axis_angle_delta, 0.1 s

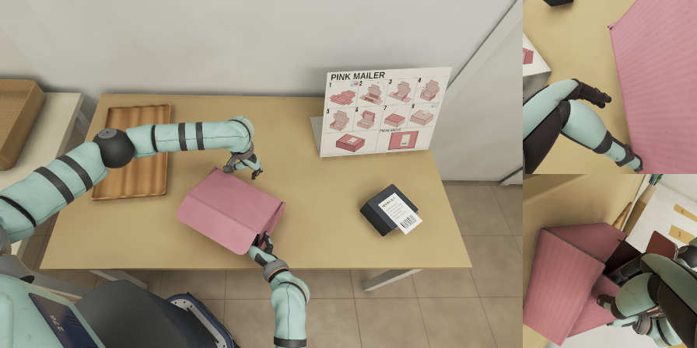R 489 -41 100, 81 45 -37, -49 87 0, 0, tips 13 35 102, 17 45 104, 4 45 104. L 582 136 110, -28 36 -89, -65 61 45, 81, tips 12 8 104, 18 -85 106, 3 -87 105. Base. Camera 273 -190 897, 39 31 -87, 67 -74 4

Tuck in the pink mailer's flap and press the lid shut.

right position: 0.0 0.0 -0.1; rotation: -0.78 0.62 -0.07 0.4; thumb: 0.4 1.6 -0.7; index: -0.1 -2.1 -1.3; middle: 0.0 -0.3 -0.2
left position: -0.3 0.0 -0.9; rotation: -0.87 -0.44 -0.22 0.4; thumb: 0.0 0.1 0.0; index: 0.0 -0.2 -0.1; middle: 0.0 0.0 0.0
base: 0.0 0.0 0.0
